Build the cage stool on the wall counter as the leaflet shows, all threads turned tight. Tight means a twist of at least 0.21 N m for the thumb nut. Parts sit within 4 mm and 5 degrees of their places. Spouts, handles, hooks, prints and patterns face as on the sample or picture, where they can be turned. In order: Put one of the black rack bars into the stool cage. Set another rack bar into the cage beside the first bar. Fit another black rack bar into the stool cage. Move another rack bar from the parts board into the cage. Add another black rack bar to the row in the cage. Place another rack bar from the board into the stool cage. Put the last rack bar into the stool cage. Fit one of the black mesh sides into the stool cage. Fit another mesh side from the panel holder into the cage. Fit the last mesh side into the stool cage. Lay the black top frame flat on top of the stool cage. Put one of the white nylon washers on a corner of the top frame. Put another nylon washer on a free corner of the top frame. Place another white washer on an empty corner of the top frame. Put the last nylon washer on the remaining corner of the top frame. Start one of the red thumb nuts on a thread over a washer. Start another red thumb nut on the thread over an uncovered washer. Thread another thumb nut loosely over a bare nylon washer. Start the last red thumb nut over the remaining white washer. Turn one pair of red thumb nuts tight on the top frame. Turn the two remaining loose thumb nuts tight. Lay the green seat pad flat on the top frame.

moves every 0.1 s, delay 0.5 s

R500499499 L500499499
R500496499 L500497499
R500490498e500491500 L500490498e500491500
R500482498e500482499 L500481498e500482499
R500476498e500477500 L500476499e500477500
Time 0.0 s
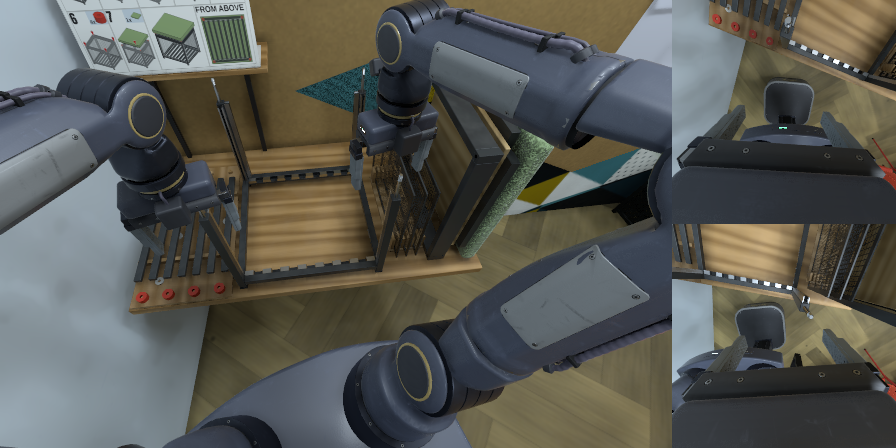C554 R524600350500600500593500537110e565533284 L446604321500600500593500537110e423531247

R500477499e500479500 L500477499e500479500
R500480499e500479501 L500480499e500479501
R500489499e500485501 L500489499e500485501
hold
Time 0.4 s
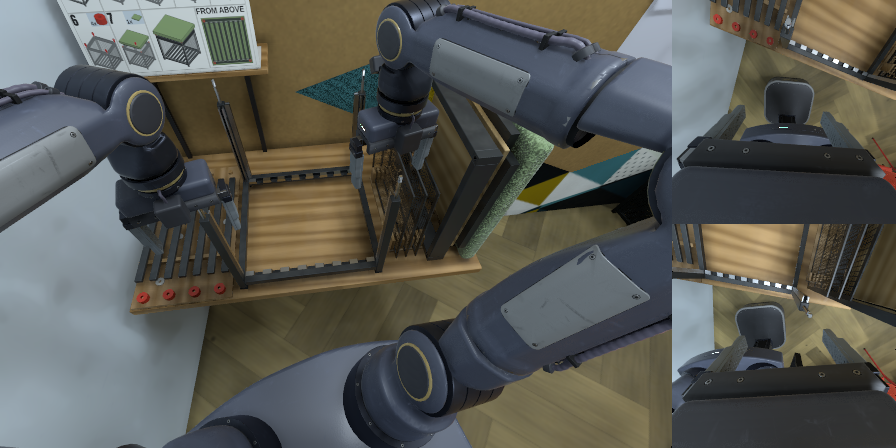C554 R524599350500600500593500537110e565534284 L446603321500600500593500537110e423532247

hold
L500499498
hold
hold
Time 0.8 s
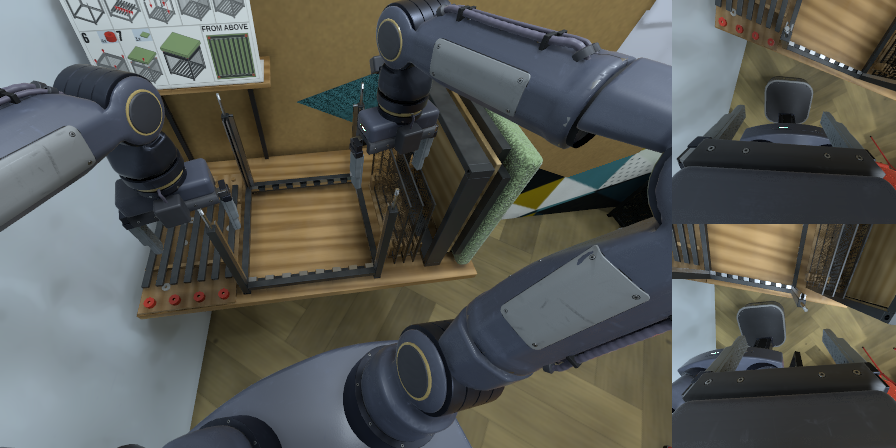C554 R524599350500600500593500537110e565534284 L446603321500600500593500537110e423532247

B504500498
B514501491
B527502482
B540503474
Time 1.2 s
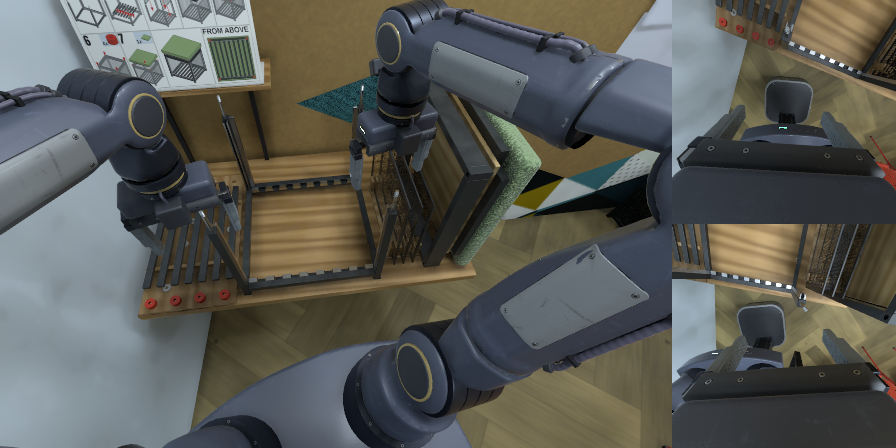C554 R524600350500600500593500537110e565533284 L446604321500600500593500537110e423531247

B551504468
B558504463
B561503461
B562503460
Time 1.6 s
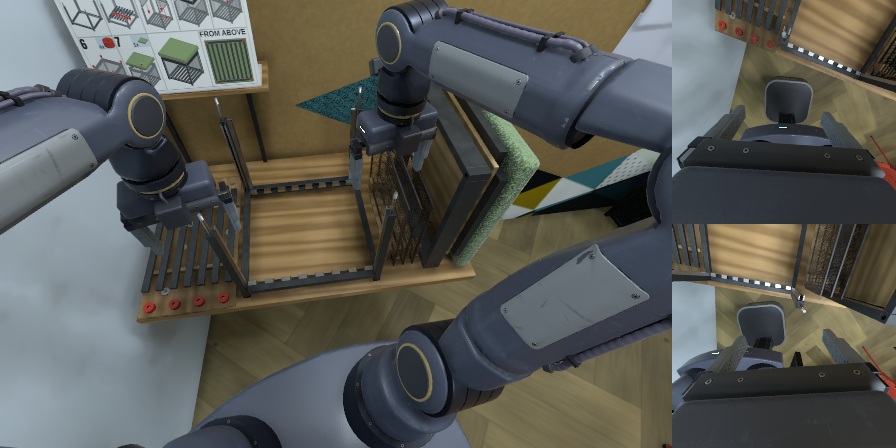C554 R523599350500600500593500537110e565533285 L445604321500600500593500537110e423531247

B560503461
R501499498 B555504464
B545503471
B534503478
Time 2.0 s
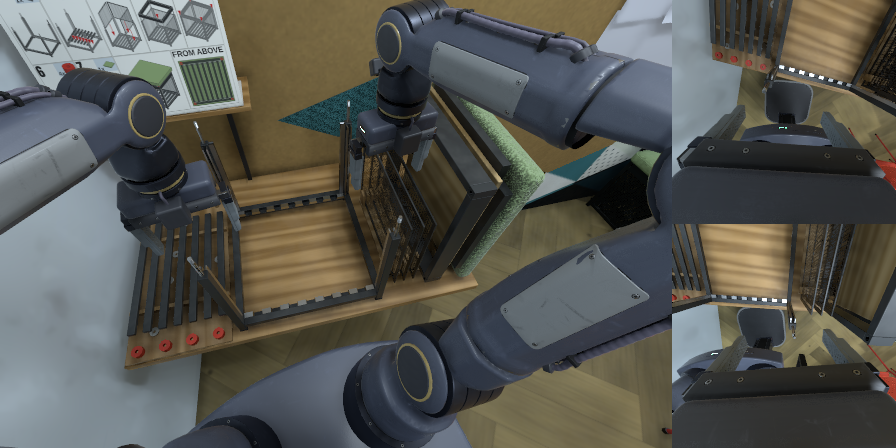C554 R524600350500600500593500537110e566533282 L446604321500600500593500537110e425531243

B521502486
hold
hold
hold
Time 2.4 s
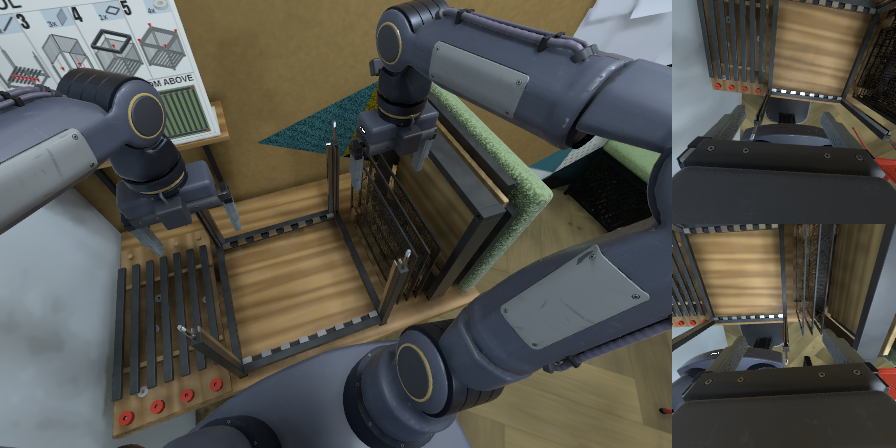C555 R524600350500600500593500537110e566533282 L446604321500600500593500537110e424531244

hold
hold
hold
hold
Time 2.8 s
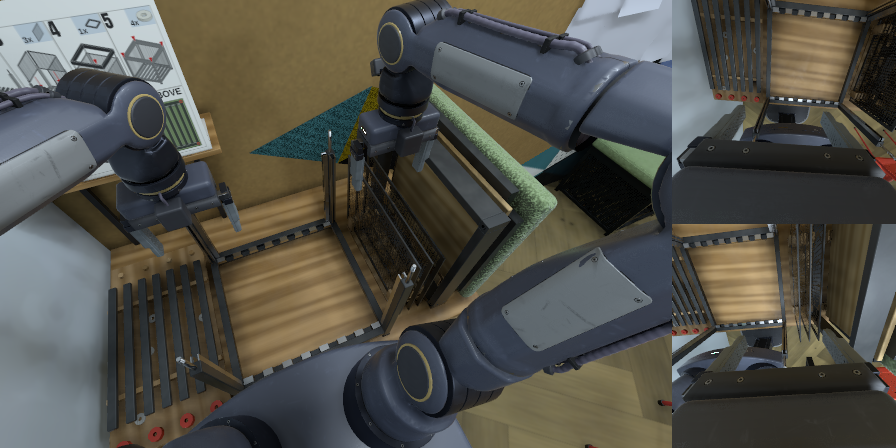C554 R524600349500600500593500537110e566533283 L446604320500600500593500537110e423531246

hold
hold
hold
R500501500501500500460 L490506497500500500460
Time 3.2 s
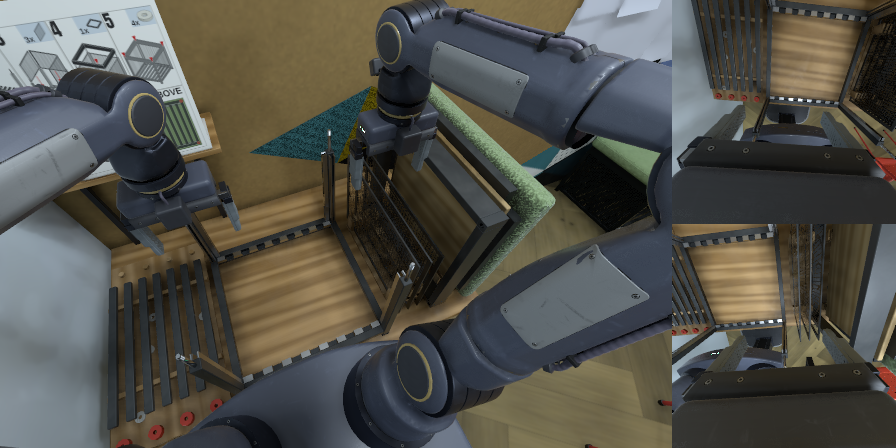C554 R524600350500600500593500537110e565533284 L446604321500600500593500537110e423531247

R501502502501500500460 L478514494500500500460
R501503503501500501460 L466522492500500501460
R501503504502500501460 L459527491
R501504504503500501460 L456529490500500501500
R501505505503500501460 L453530489500500501460
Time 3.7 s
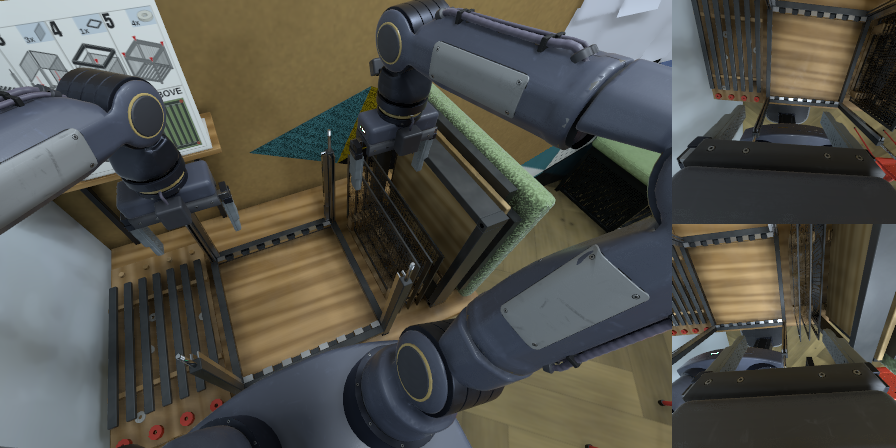C554 R524600350500600500593500537110e565533284 L446604321500600500593500537110e423531247

R502506505502500500460 L455530490500500501460
R502507507503500500461 L455530490500500501460
R502508508503500501500 L454530490499500502500
R502508508504500502500 L453530489
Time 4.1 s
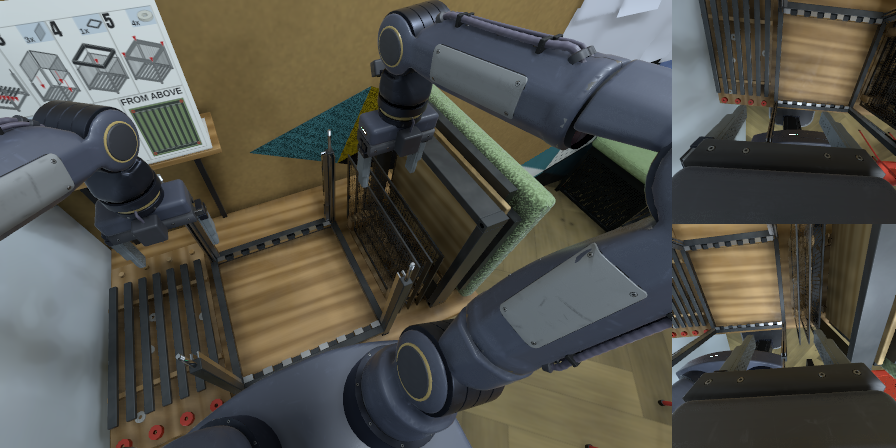C554 R524601352499600502593500537077e565533285 L433613319499600500593501537099e420532245

R503509509504500502500 L455530490
R503509509504500501500 L454531490500500501500
R502509510504500501500 L453531490500500502500
R502509510504500501500 L454530490
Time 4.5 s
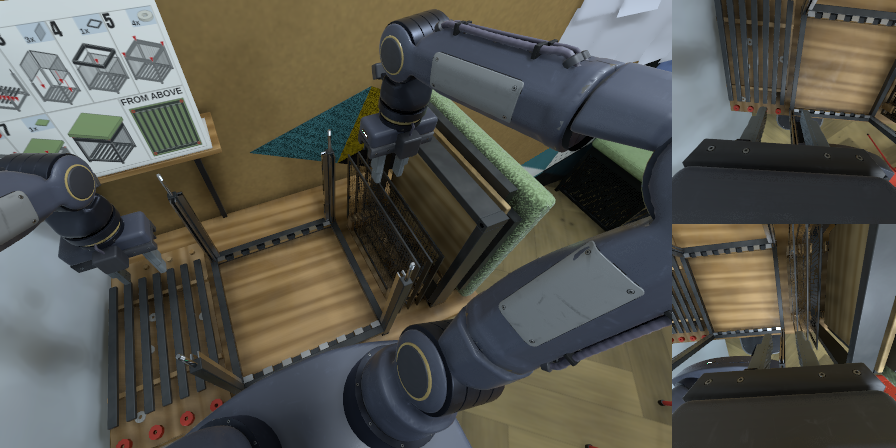C554 R525604355498600506593499537026e565533285 L413626315499600499593502537042e417533245

R503509509504500501500 L455530491
R503509509504500501500 L456532491500500502500
R502509509504500501500 L457536491
R502508508503500502500 L463538492
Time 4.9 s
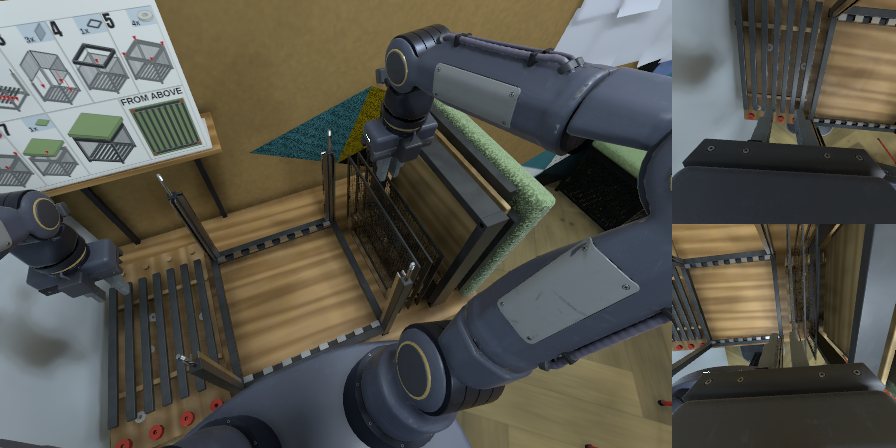C554 R526608359496599511593499537016e565533286 L393640311497600498593503537030e413535251

R502507507503500502500 L468543493500500501500
R502506506503500501500 L473547494
R502505505503500500500 L480550495
R502504505502500501500 L486552496
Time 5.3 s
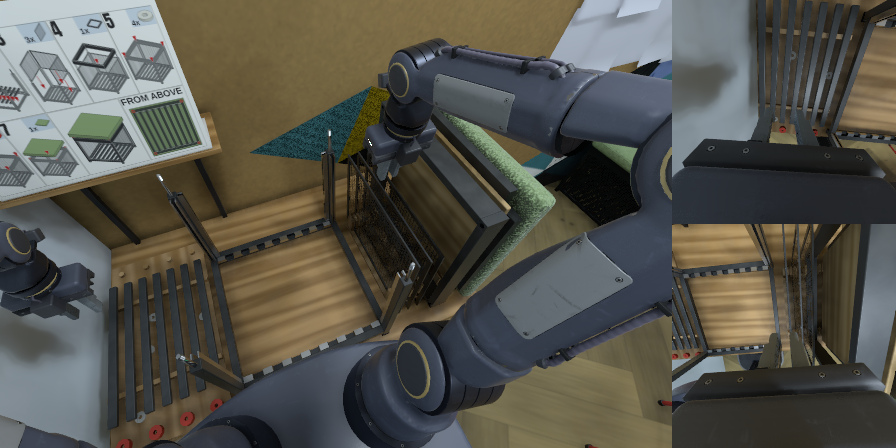C554 R527612364495598517593499537016e565533287 L373653307495600498593505537030e405541260

R502504504502500501500 L493552498
R501503504 L497550499
R501503502501500500500 L500540500
R501502502501500500500 L501528499
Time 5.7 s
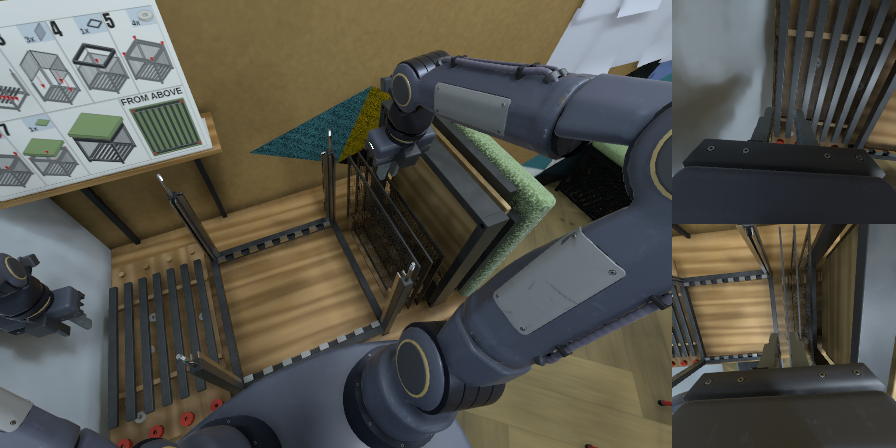C554 R527616367493597521593499537016e565533288 L359672305494600497593506537030e394553269

L501514500
hold
hold
hold
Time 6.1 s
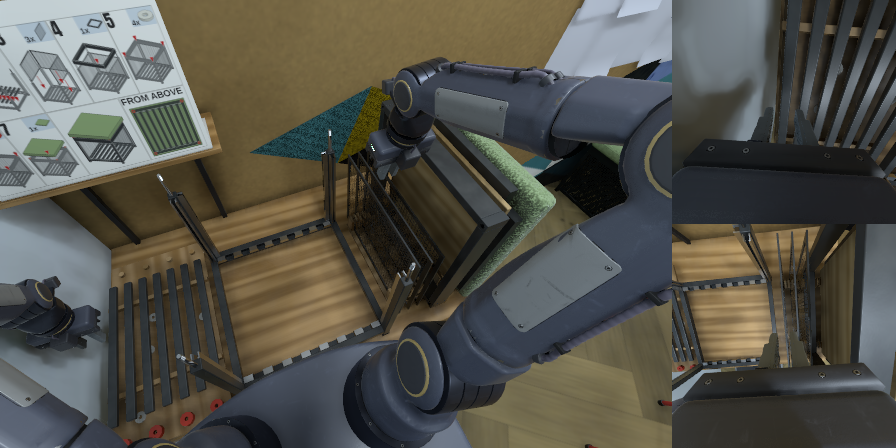C554 R528618369492597524593499537016e565533289 L354695304494600497593506537030e385568277

L500499499
hold
R502499498
hold
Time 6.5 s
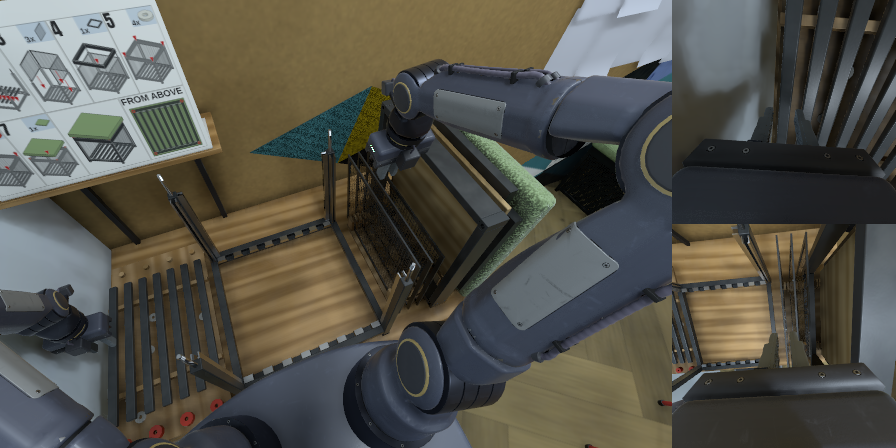C554 R528618370492597524593498537016e565533290 L355703304494600498593506537030e383574280

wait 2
L501510500
L501520500
L500524499
L500520499
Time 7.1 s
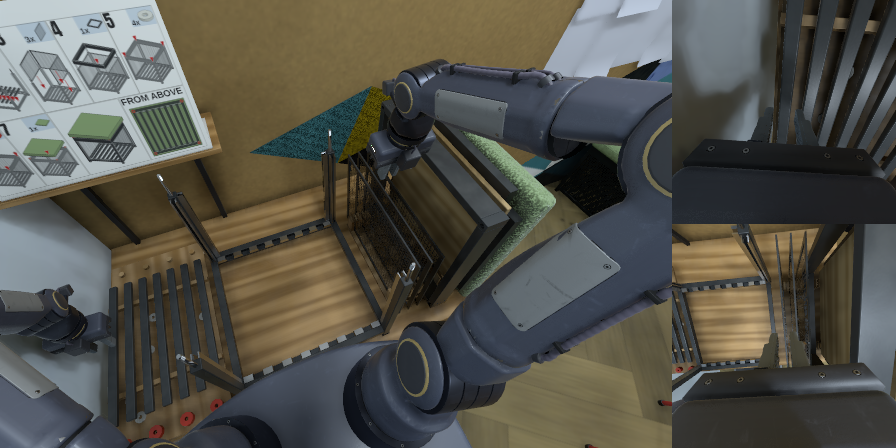C554 R528618370492597524593498537016e565533289 L354702304494600498593506537030e383574280

L501511499
hold
hold
hold
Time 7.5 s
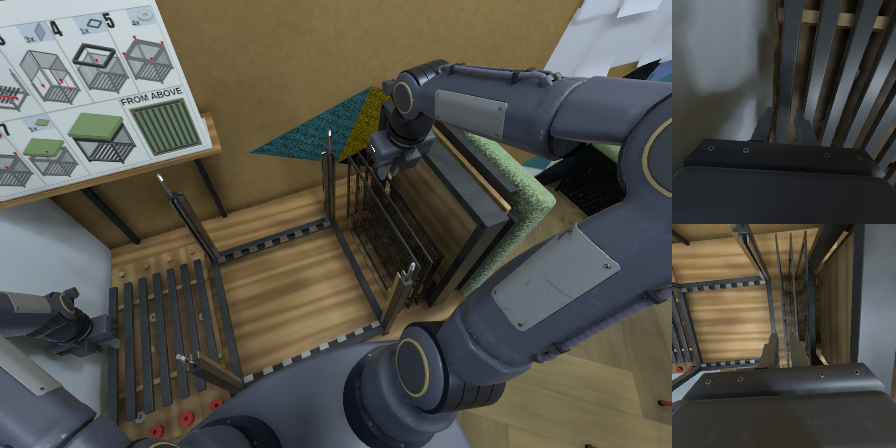C554 R528618370492597524593498537016e565533289 L354708304494600497593506537030e382578281

hold
hold
hold
L501499499
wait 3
L500499500500500501479
hold
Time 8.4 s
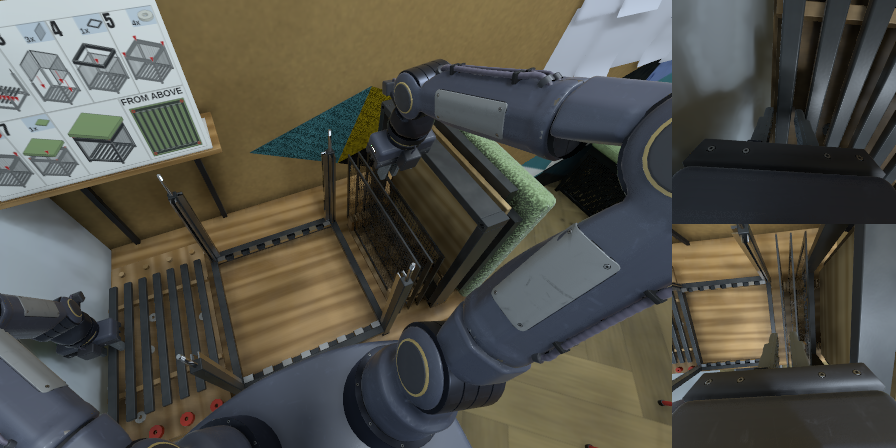C554 R528618370492597524593498537016e565533289 L355712304494600498593506537030e381582283

hold
hold
hold
hold
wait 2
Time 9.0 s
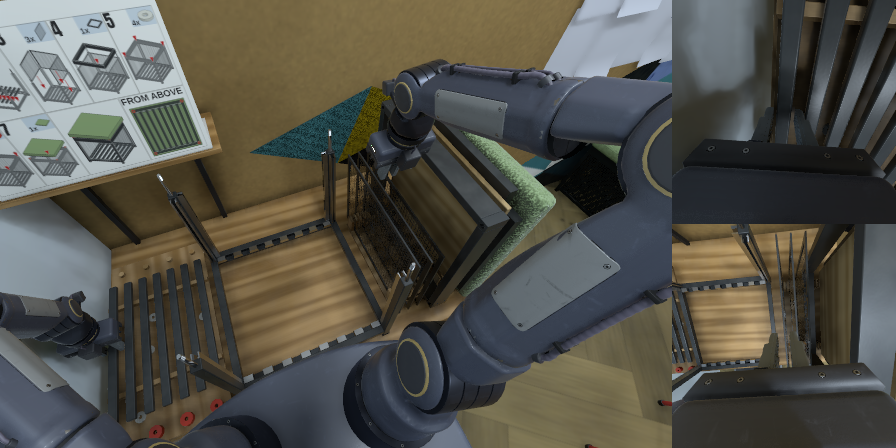C554 R528618370492597524593498537016e565533289 L355712304493600498593507537022e381582283

L500488500
L502475503500499500500
L511466509500497499500
L524466512500495499500
L537476517501492499500
L548489519501490499500
L552496519501489498500
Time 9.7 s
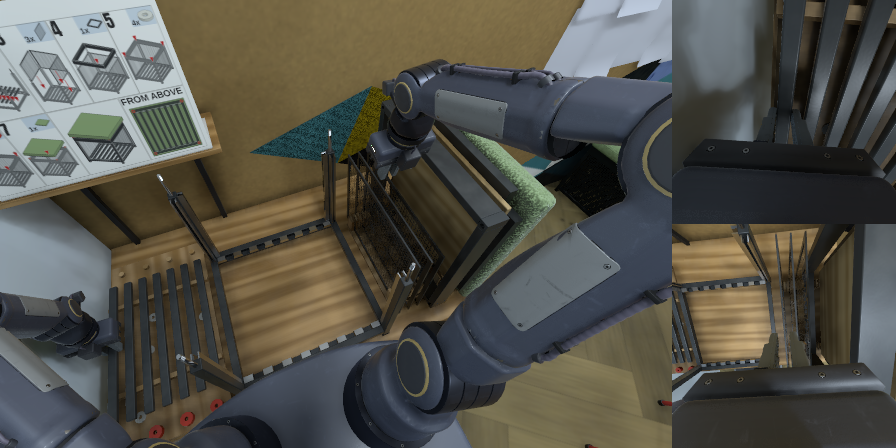C554 R528618370492597524593498537016e565533289 L355711304493600497593507537021e382581283

L552497519501489498500
L551497518501489498500
L553497519501489498500
L553497517501490498500
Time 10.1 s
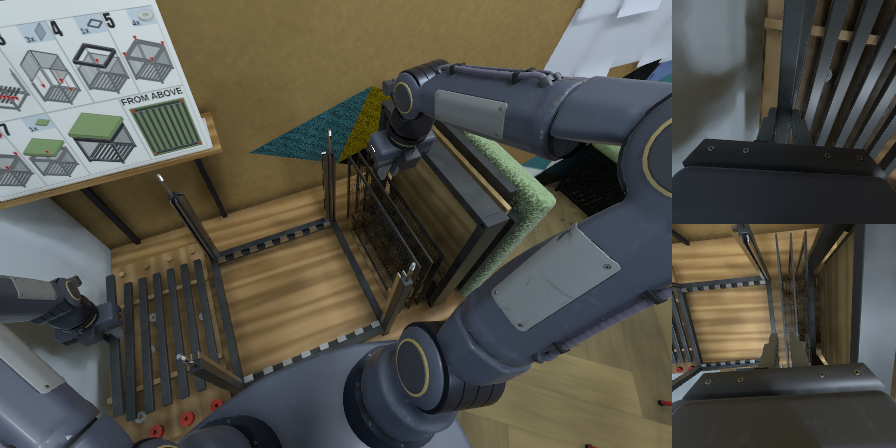C554 R528618370492597524593498537016e565533289 L364698309495600498590506544021e389569284

L553497516501491499500
L555497511501492499500
L555497506501494499500
L554498501
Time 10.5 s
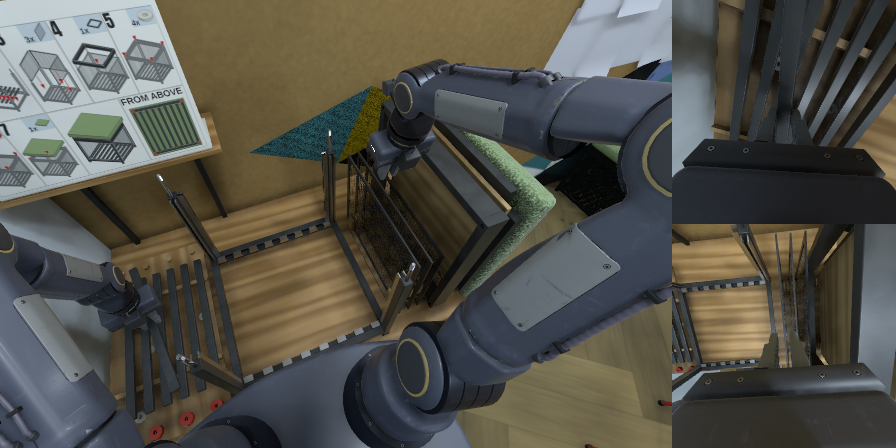C554 R528618370492597524593498537016e565533289 L386697317497600499581503558021e402566293

L554499497500501499500
L547500496499507498500
L538501496498513498500
L524502498497517498500
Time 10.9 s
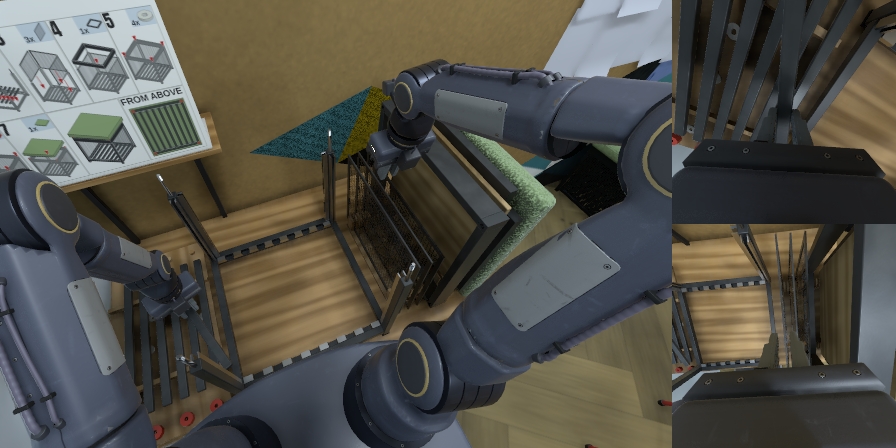C554 R528618370492597524593498537016e564533289 L408696324499600499572501569021e418563300

L511502499497518498500
L503502501497517497500
L500504504497515498500
L497507509498511499500
